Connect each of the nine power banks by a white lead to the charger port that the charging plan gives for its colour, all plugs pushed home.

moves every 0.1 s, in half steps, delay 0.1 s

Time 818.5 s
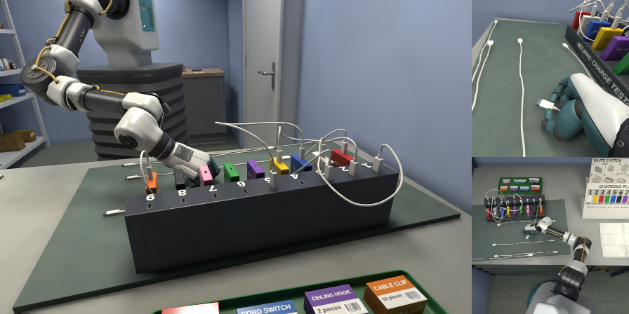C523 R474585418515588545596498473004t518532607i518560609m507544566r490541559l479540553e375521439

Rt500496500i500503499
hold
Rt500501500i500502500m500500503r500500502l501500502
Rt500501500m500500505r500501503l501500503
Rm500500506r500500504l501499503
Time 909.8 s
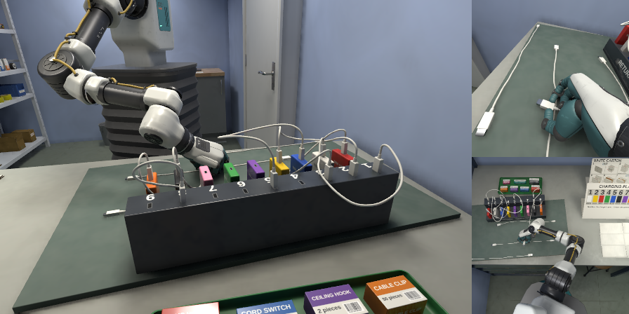C523 R478584432499588547600498506005t518532607i518559609m507544565r490542558l479541552e386517440

R500496502t500497500i500503500
Rt500496500i500503499
hold
Rt500500499i500502499m500499503r500500502l500499502
Rm500499505r500498503l500499504
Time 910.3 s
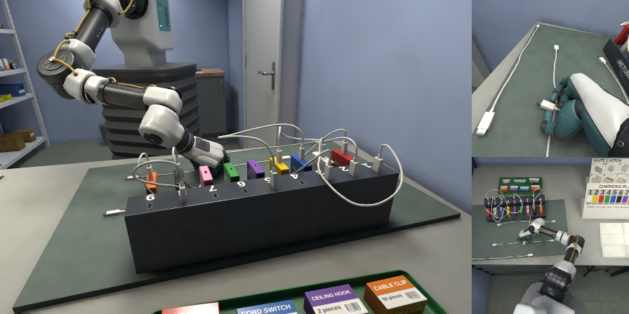C523 R478584432499588547600498506010t518528607i518563608m507544565r490542558l479541552e386517440

Rm500500506r500497504l500499503
Rm500500506r500498504
Rr500499503l500500502
hold
Rr500500502
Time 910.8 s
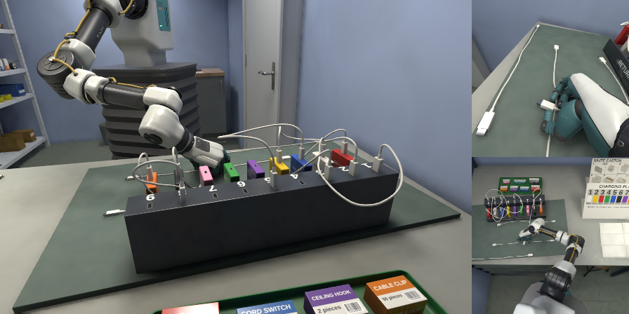C523 R478584432499588547600498506009t518530606i518564608m507543574r491539564l478540557e386517440

Rl500500502
Rm500500501
R502498502r499501502l501499502
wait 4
R500498502
hold
hold
R502498502
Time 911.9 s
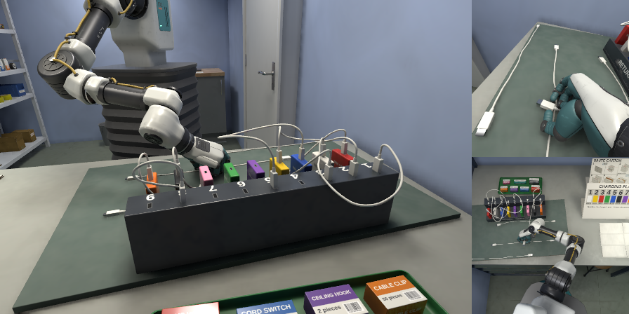C523 R478584432499588547600498506009t518530606i518564608m507543574r490540566l479539559e386517440

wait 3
Rt500505500i500495500
hold
Ri500495500
Rt500499499i500499499
Rt500502498i501497498m500500498r500500498l500500499
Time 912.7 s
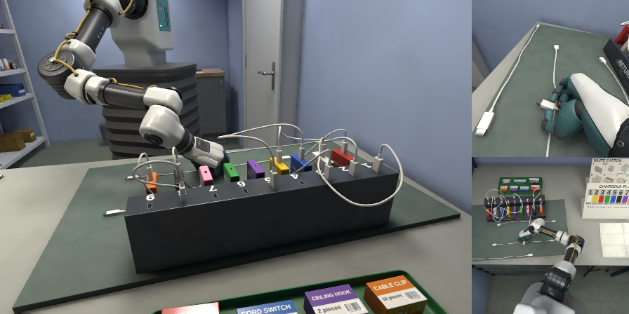C523 R478584432499588547600498506005t518532607i518561608m507543574r490540566l479539559e386517440

Rt500505497i501494497m500500497r500500497l500500497
Rt500507497i501493497m500500497l501500497
Rt501508497i501493497m500500497r500500497
Ri501493497m500500497r500500497l501501497
Rm500500497
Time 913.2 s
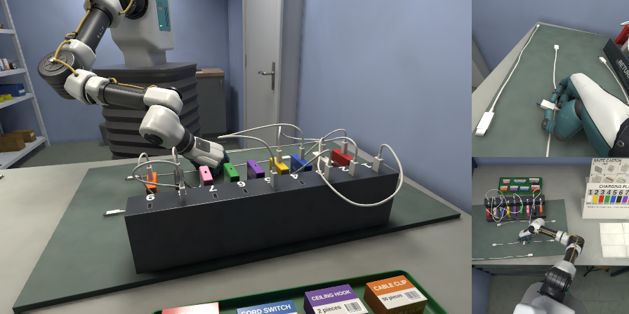C523 R478584432499588547600498506004t518532606i518559607m507544570r490540562l479539556e386517440

Rm500500497r500500497
R500498502m500500497r500501497l500500498
hold
Rm500500497r500501497l500500498
R500494502
R500488502
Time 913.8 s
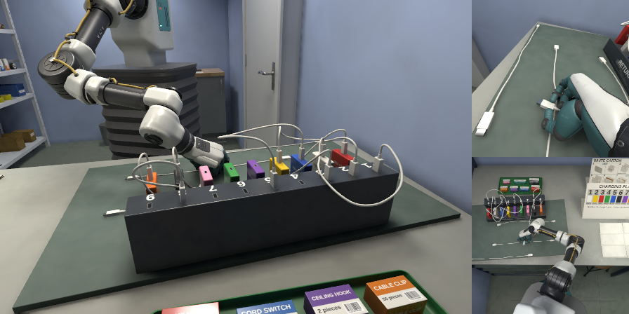C523 R478584432499588547600498506004t518533606i518559607m507544565r490541558l479540552e386517440

R502482502m500501498r500501499l500501499
R502480502
R502486502
Rr500501499l500501499
hold
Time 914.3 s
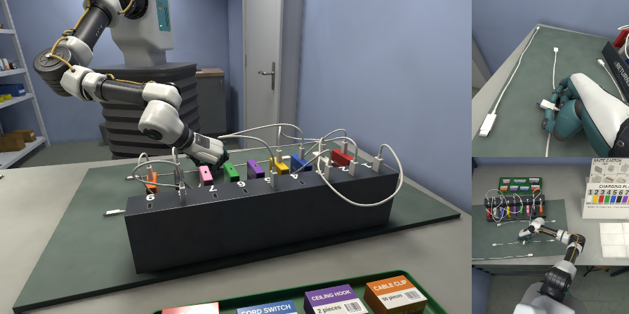C523 R478582432499588547600498506004t518533607i518559607m507545563r490542556l478541551e385515439

hold
Rt501514492i502488494m500500501r500500501l501500501
Rt502522486i504481488
Rt503524484i505479486
Rr499501499
Rt503521487i504482490m500501499l500500499
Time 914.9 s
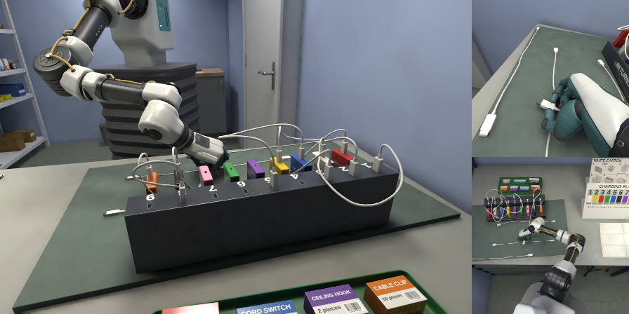C523 R478582432499588547600498506004t518533607i518559607m507545564r490542557l479542552e385515439

Rt502517490i503486493m500501498r500501498
Rt501512492i502490495r500501498l499501498
R500500502l500501499
R500508502
R502512502
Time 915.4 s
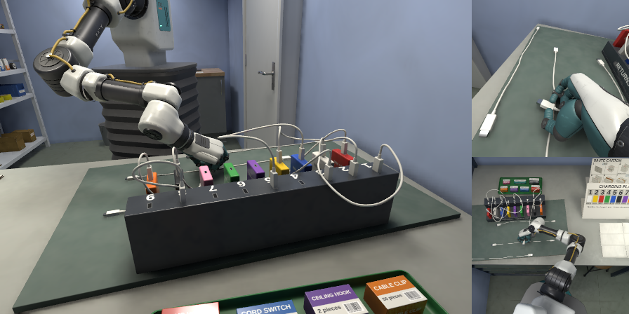C523 R478582432499588547600498506004t518533606i518559608m507546562r490544555l478543550e385516439

R502512502
R502506502t500504499i501494496
Rt499498503i500499499
R500506502t500496503i500501499
Rt500494503i500503500
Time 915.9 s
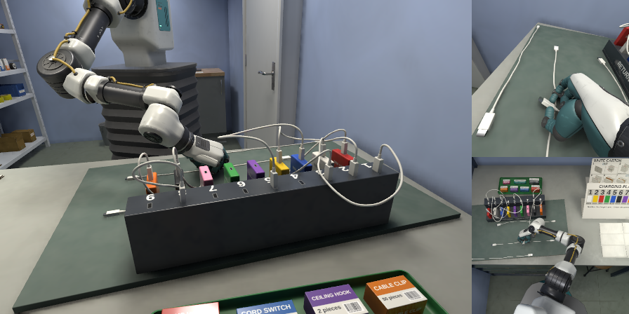C523 R478584432499588547600498506004t519534605i518560608m507546562r490544555l478543550e386517440

hold
Rt499497500i499503500m500500501r500500501
hold
Rt499501500m500499505r500498504l500498503
Ri500501500m500498507r500496505l501497506
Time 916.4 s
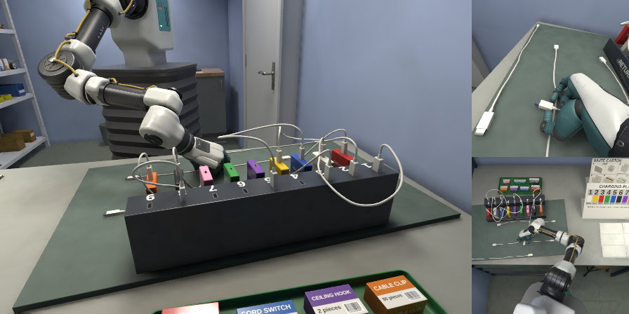C523 R478585432499588547600498506010t518529606i518564608m507545563r490543556l478542550e386517440

Rt500501500m500498507r500498504l501497505
Rm500499507r500498504l501499505
Rr500500502l500499504
Rr500500502l500500503
Rt500505500i501495500m499500502r500500504l500500503
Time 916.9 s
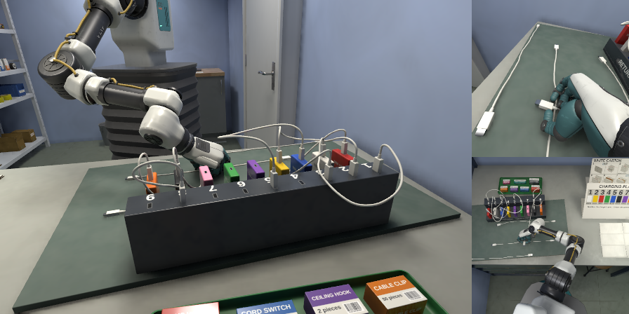C523 R478585432499588547600498506009t518530606i518564608m507543573r490540562l478539558e386517440

Rr500500504
Ri501495500
Rt500499500i500499499
Rt500502498i500496497m500500499r500500499l501500499
Rt501505496i501494496m501500497r500500497l501500497
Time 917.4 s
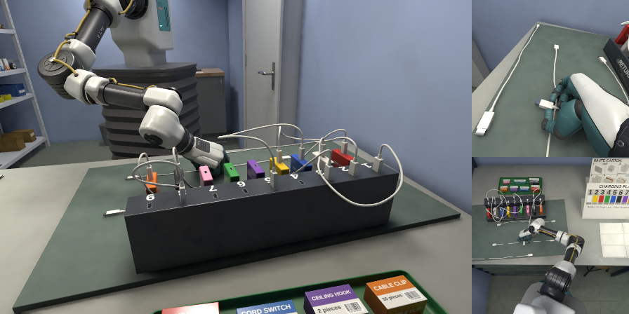C523 R478585432499588547600498506005t518532607i518561608m506543574r490540566l478539560e386517440

Rt501507496i501493496
Rt501508497i501493498m500500497r500500497
Rm500500497r500500497l501500497
Rm500500497
Rt500508496m500500497r500500497
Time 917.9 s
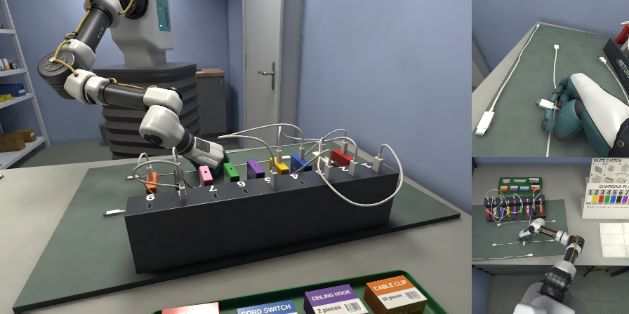C523 R478585432499588547600498506004t518533607i518559607m507543569r490540561l479539555e386517440

Ri501492497m500500497r500500497l500500498
hold
Rm500500497r500501498l500500498
R502494502
R502490502
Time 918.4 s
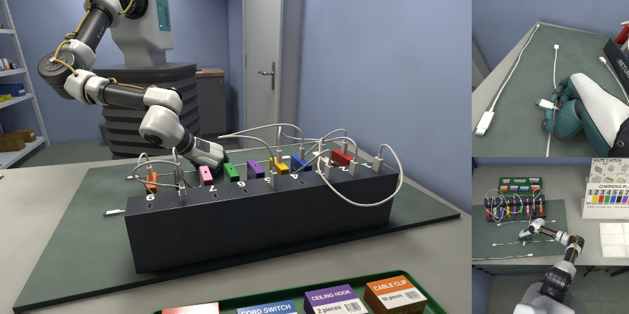C523 R478584432499588547600498506003t518533607i518559608m507543565r491540558l479539553e386517440

R500486502t501509496m500501498r499501499l500501499
R500482502
R500482502
R502488502m500501499r500501499l500501499
hold
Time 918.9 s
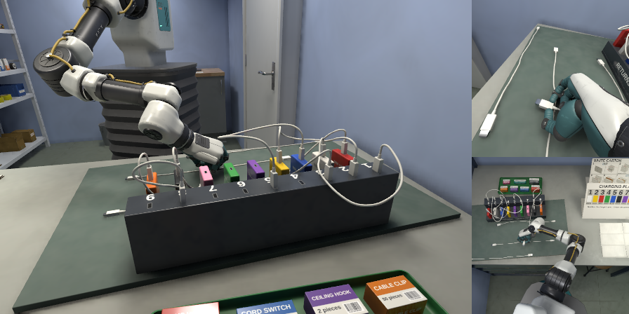C523 R478582432499588547600498506004t518533607i518559608m507544563r490541557l478541552e385515439

hold
hold
Rt502515492i503487493m500500501r500501500
Rt502522486i504480487l500500501
Rt503525484i504479485
Rt504525483i500479484l500501500
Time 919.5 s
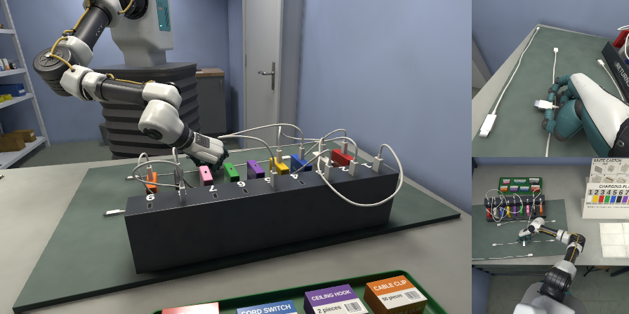C523 R478582432499588547600498506004t517533607i520559608m506545563r490543556l478541552e385515439

Ri503478484
Rm500500499
Rt503522487i504481488r500501499l500500499
R500486502t502517490i503485491m500501497r500501498l500501498
R498466500500500502500t501513493i502489494m500501498
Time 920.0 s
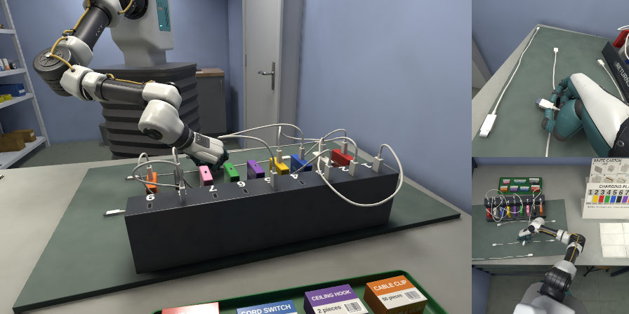C523 R478581432499588547600498506004t518533607i518559608m506545562r490543556l478542551e385514438

R489456496496502511500m500500499l500500499
R478464490491506527500m500500501l501499501
R469472482485510536500t501515492i503487493r499500501
R466476475480516541500t501518490i503485491m500500501
R467474471475520538500t502520488i503482489
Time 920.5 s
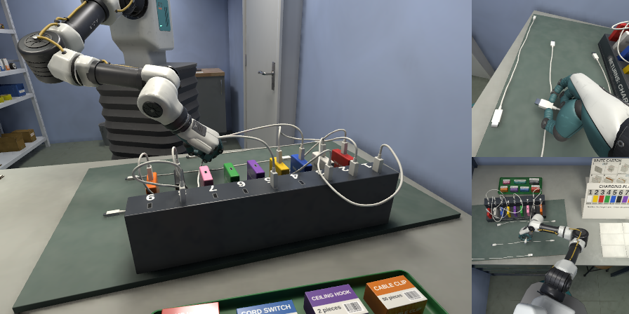C523 R471573428482590539598520498004t517533607i523558608m506546562r490544555l478542551e382504432

R471470468471524535500t503522486i499481487
R480468468472524529500t505524484i503479485
R485468471473524523500t504525483i505478484
R490472476477520516500
R493476484482516511500t502521487i504481488
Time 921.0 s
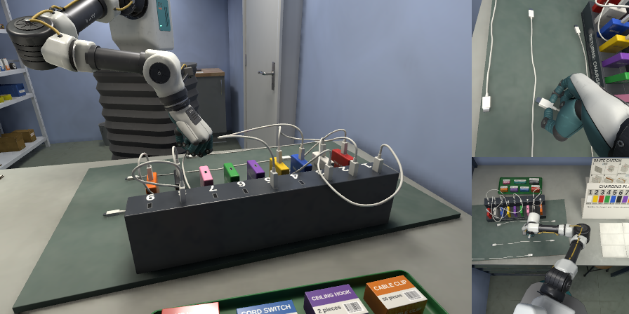C523 R465566419467591524588539472004t519533607i518559608m506546562r489544556l478542551e381497429

R496484491489510506500t501517490i503485491m500500499r500501499l500501499
Rt500512494i502489494
Rr500500499
Rt501512493m500500501r500499500l500499500
hold
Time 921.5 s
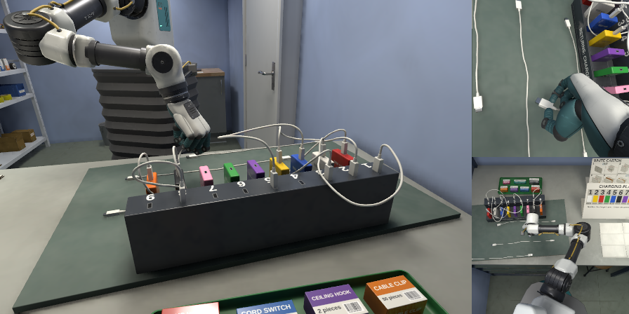C523 R465565418466592521585540466004t518533607i518559608m506545561r490544555l477543550e381495428

hold
B504502499
B512507497
B520512494
R511498504 B527516492
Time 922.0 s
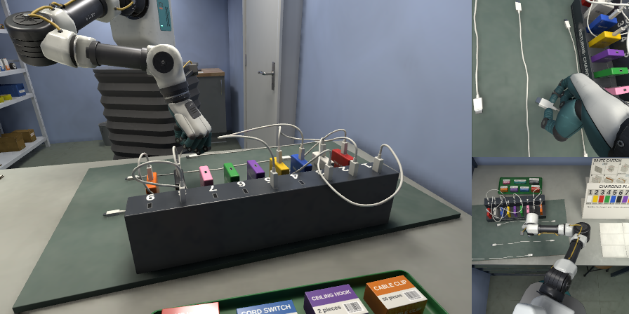C523 R467565419466592521585539466004t518533607i518559608m506546562r490543555l477542550e386496430

B534520490
B540523488
B545525487
B547527486
B549528485
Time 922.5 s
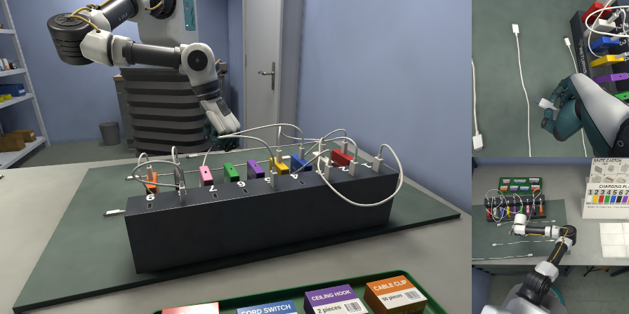C523 R488565423467592523583540462004t518533607i518559608m506546562r490543555l477542550e405496437

B550529485
B548528486
B546526487
B542524488
B537521489
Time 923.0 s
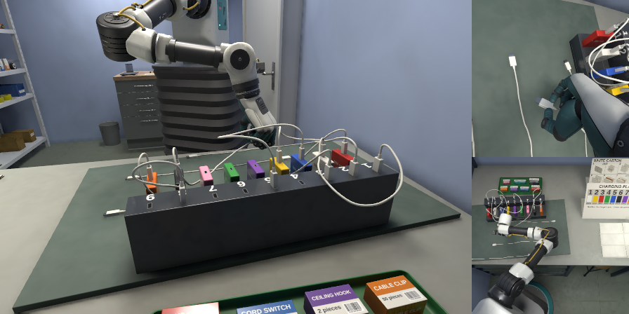C523 R510565426468592524581540457004t518533607i518559608m506546562r490543555l477542550e428495445

B530517491
B524514493
B516509495
B508504497
hold
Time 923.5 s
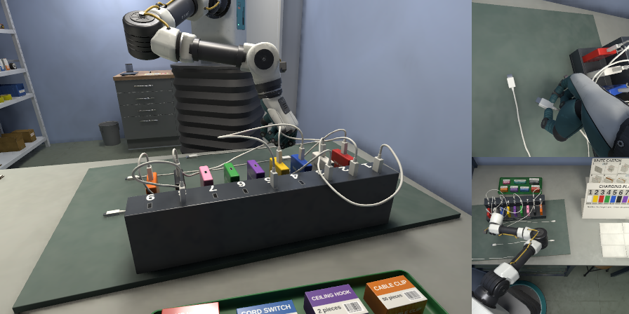C523 R520565427468591525580540455004t518533607i518559608m506546562r490543555l477542550e438495448

hold
hold
hold
hold
hold
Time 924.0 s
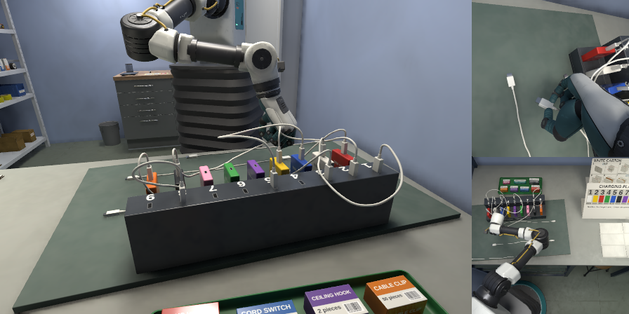C523 R519565427469592525580540455004t518533607i518559608m506546562r490543555l477542550e438495448

hold
hold
R497486483497502506500
R492472464494504511500
R488456447491504515500
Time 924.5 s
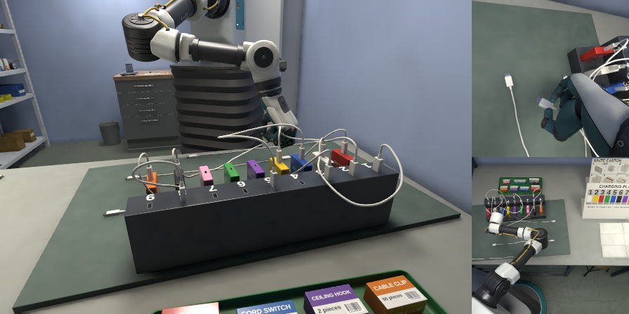C523 R519562423466591524578542454004t519533607i518559608m506546562r490543555l477542550e440495447

R482444436490506519500
R475430428490508522500
R469422429492510523500
R463414434496512524500t501514493i503488493r500500501l501500501
R460412442498514524500
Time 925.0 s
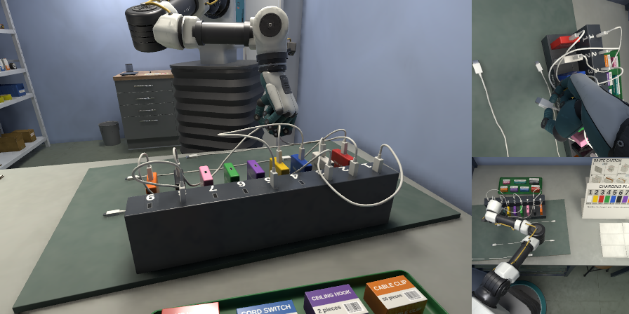C523 R511545405452585521566551445004t519533607i519559608m506546562r490543555l477542550e445489443

R457410449498514522500t501515492i502486492
R455410449496514520500t501518490i499484491
R459416437485520514500t502519489i498484490
R467430425472524507500t503520488i501482489
R475446418461524501500t503522486i502480486
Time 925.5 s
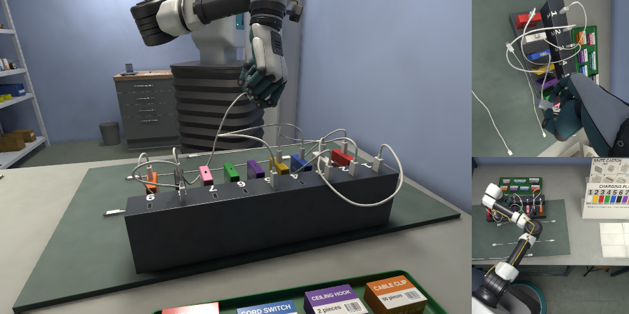C523 R501525390445580522549553431004t517533607i520559608m506546562r490543556l478542551e450487440

R481456415454522497500t504524484i504478484
R483460415450520497500t503525483
R483468415450520497500
R486496414450516493500
R489530417455512492500
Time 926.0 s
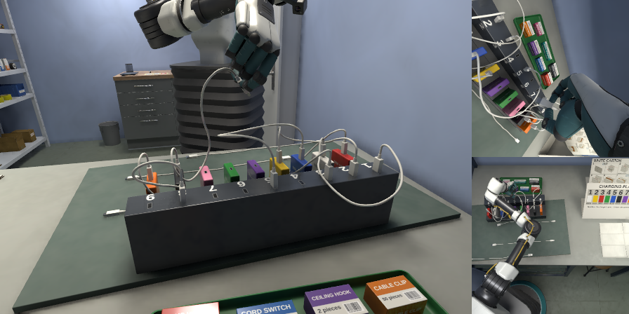C523 R496518366450586498535519408004t518533607i518559608m506546562r490543556l478542551e452490441

R489562427463504491500
R493584442471500491500
R495586462481498494500
R499576482489498496500
R501562492i505477483
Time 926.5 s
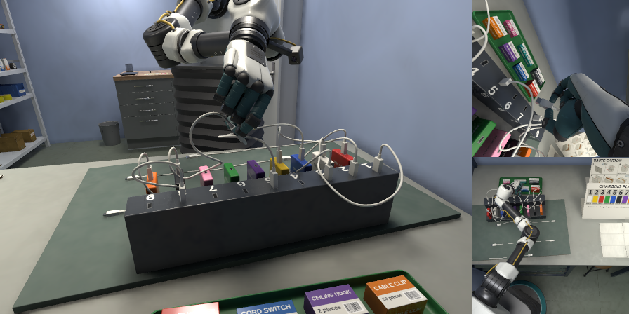C523 R494536352455587481533497406004t518533607i518559608m506546562r490543556l478542551e455502445

R503552496496498499500t501521487i504480486r500500499l500500499
R502538498t500517490i503484489m500500499r500501498l500501499
R502526500t501513493i502488493
R500512502r500501500
Rl501499500
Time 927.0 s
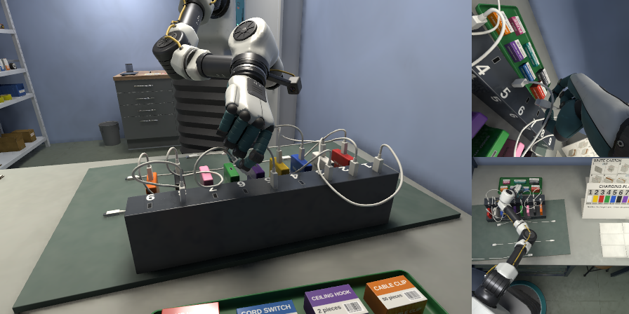C523 R495546351455587479534495406004t517533607i518559608m506546561r490544555l477543550e458508448

hold
hold
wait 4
R500496502499500508500m500500501r500499500l500500501
R504496503497500516500
R507498503496498522500
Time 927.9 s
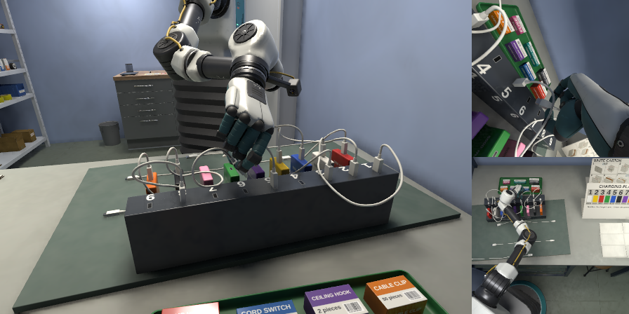C523 R494546351452585479534496406004t517533607i518559608m506545562r490544555l478542551e461509448

R510498502495498528500
R510500502494498533500
R512500502491498537500
R509500504491498537500t502516492i503486492
R509500504493498537500
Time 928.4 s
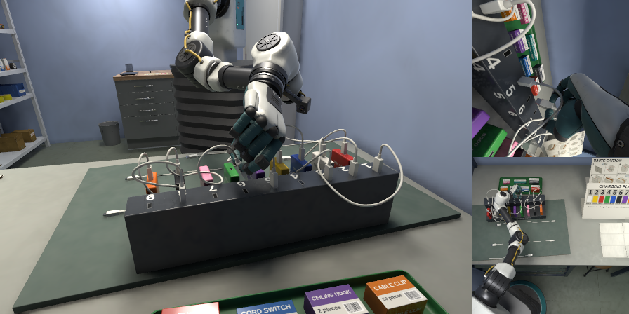C523 R496546350432568474536501407004t517533607i518559608m506546562r490543556l478542551e476515452

R507504503494498533500
R507510503493498527500
R506510503494500519500
R503508505496500511500
R501502504497500506500
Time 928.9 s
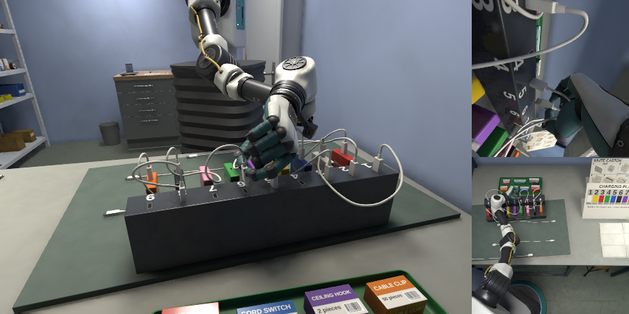C523 R498547350418549471536505407004t517533607i518559608m506546562r490543556l478542551e487516454

hold
hold
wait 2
R497496504
R497498506502500500500
R497498506
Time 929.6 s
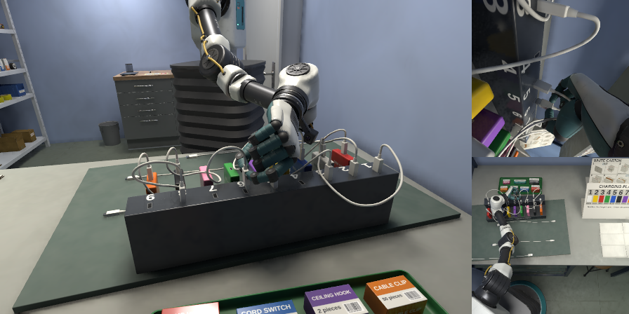C523 R498548350417548470536505407004t517533607i518559608m506546562r490543556l478542551e487516455

hold
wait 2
R500498502500498500500
R500500502
R497500504
hold
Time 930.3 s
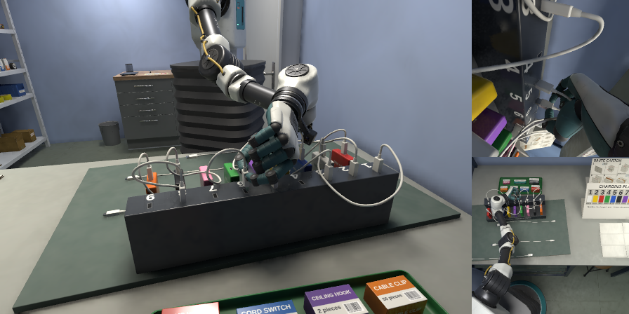C523 R498549350417548470537506407004t517533607i518559608m506546562r490543556l478542551e487516455

R499498504
R499498504
R499500504
hold
hold
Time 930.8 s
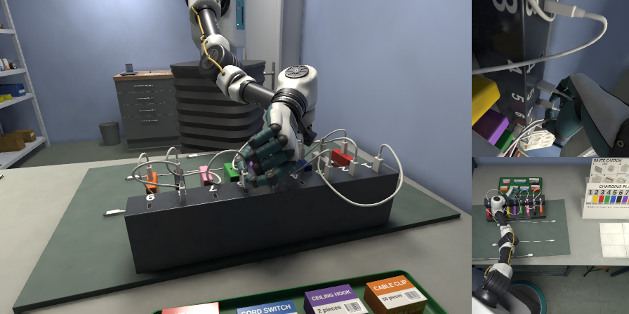C523 R498550350417548470537506407004t517533607i518559608m506546562r490543556l478542551e487516455

Rt503519489i504483489
R499500504498500500500t503521487i504481487
R499500504496500499500t504523485i505479486
R499502506496500499500t504525483i505477484
R499502506496500499500
Rt503523485i505479486
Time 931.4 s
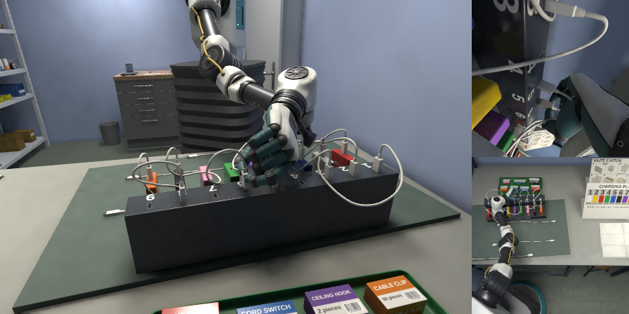C523 R497550350418547469537504407004t517533607i518559608m506546562r490543556l478542551e486517455

R499502504t503525483i505477483
Ri505477484
hold
hold
R501502504500502500500
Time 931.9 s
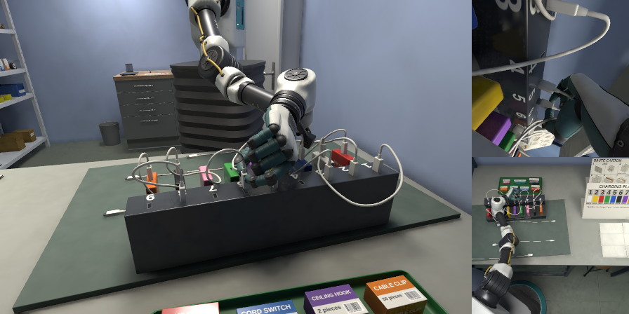C523 R497550350418547469537503407004t517534607i518559608m506546562r490543556l478542551e486517455

R501504504
R501506506498504500500
R501506506498506500500
hold
R503506507500502498500
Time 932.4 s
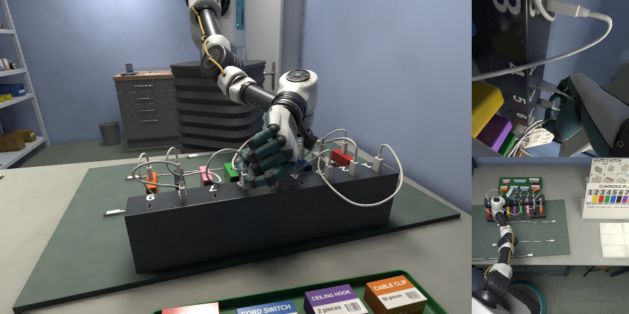C523 R497550350417547471534502406003t517534607i518559608m506546562r490543556l478542551e489516455

R501508506
hold
hold
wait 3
R501506506500500500500
R501508506498502500500
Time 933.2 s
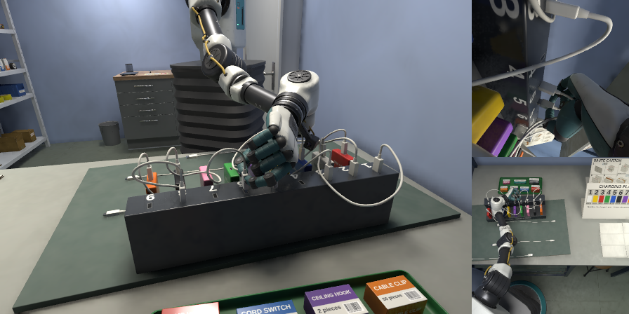C523 R497550350417547471534501406003t516534607i518559609m506546562r490543556l478542551e489516455

R501508506498504500500
R503510507498504500500
hold
hold
R499508506500502500500
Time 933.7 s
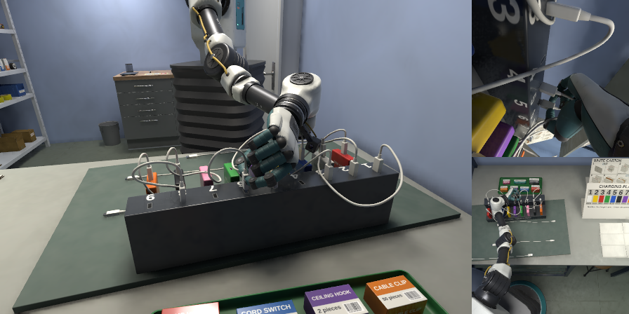C523 R498551351417547471532499405003t515534607i518559609m506546562r490543556l478542551e490515455

hold
hold
hold
hold
hold
hold
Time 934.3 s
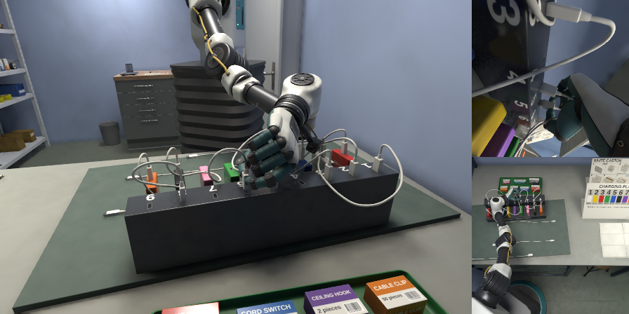C523 R498551351416547472531498405003t515534607i518559609m506546562r490543556l478542551e491515455

R499508508502504500500
R499508508502506500500
R499508508500508500500
R499508506500506500500
hold
